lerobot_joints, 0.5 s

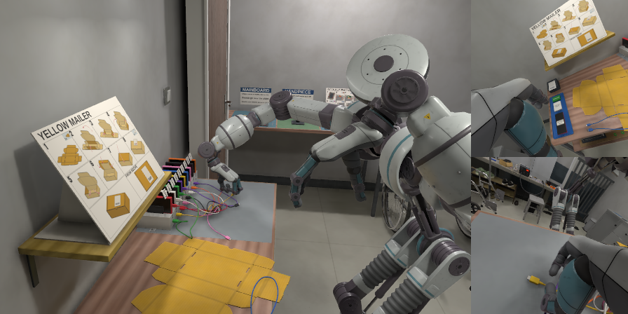R joints 123 63 -122 82 -57 90 51, 588 -502 21, -6 -8 -99, -79 62 0, 6, tips 24 39 133, 26 77 135, 9 54 93. L joints 25 82 51 130 92 -101 35, 458 449 479, 0 0 -100, -100 0 0, 119, tips 21 14 152, 30 -130 154, 6 -130 154. Torso joints 422. Base. Camera 730 1137 825, -9 -93 -35, -100 9 2
{"right_j1.pos": 122.6, "right_j2.pos": 63.0, "right_j3.pos": -121.8, "right_j4.pos": 82.5, "right_j5.pos": -57.1, "right_j6.pos": 89.5, "right_j7.pos": 50.7, "right_grip.pos": 5, "right_thumb_x.pos": 23.9, "right_thumb_y.pos": 39.3, "right_thumb_z.pos": 133.4, "right_index_x.pos": 26.3, "right_index_y.pos": 77.2, "right_index_z.pos": 135.1, "right_middle_x.pos": 8.7, "right_middle_y.pos": 54.5, "right_middle_z.pos": 92.7, "left_j1.pos": 25.2, "left_j2.pos": 82.4, "left_j3.pos": 50.5, "left_j4.pos": 130.4, "left_j5.pos": 91.9, "left_j6.pos": -101.5, "left_j7.pos": 35.3, "left_grip.pos": 100, "left_thumb_x.pos": 21.4, "left_thumb_y.pos": 13.5, "left_thumb_z.pos": 151.9, "left_index_x.pos": 29.9, "left_index_y.pos": -129.6, "left_index_z.pos": 153.6, "left_middle_x.pos": 5.8, "left_middle_y.pos": -130.1, "left_middle_z.pos": 154.5, "t1.pos": 421.8, "forward.pos": 0.0, "left.pos": 0.0, "turn_left.pos": 0.0}

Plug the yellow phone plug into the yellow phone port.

{"right_j1.pos": 120.6, "right_j2.pos": 63.2, "right_j3.pos": -121.9, "right_j4.pos": 81.4, "right_j5.pos": -57.7, "right_j6.pos": 88.4, "right_j7.pos": 49.0, "right_grip.pos": 5, "right_thumb_x.pos": 23.7, "right_thumb_y.pos": 38.7, "right_thumb_z.pos": 133.1, "right_index_x.pos": 26.3, "right_index_y.pos": 77.1, "right_index_z.pos": 135.1, "right_middle_x.pos": 8.7, "right_middle_y.pos": 54.6, "right_middle_z.pos": 92.8, "left_j1.pos": 25.2, "left_j2.pos": 82.4, "left_j3.pos": 50.6, "left_j4.pos": 130.5, "left_j5.pos": 91.9, "left_j6.pos": -101.5, "left_j7.pos": 35.4, "left_grip.pos": 100, "left_thumb_x.pos": 21.4, "left_thumb_y.pos": 13.5, "left_thumb_z.pos": 151.9, "left_index_x.pos": 29.9, "left_index_y.pos": -129.6, "left_index_z.pos": 153.6, "left_middle_x.pos": 5.8, "left_middle_y.pos": -130.1, "left_middle_z.pos": 154.5, "t1.pos": 421.8, "forward.pos": 0.1, "left.pos": 0.0, "turn_left.pos": 0.0}
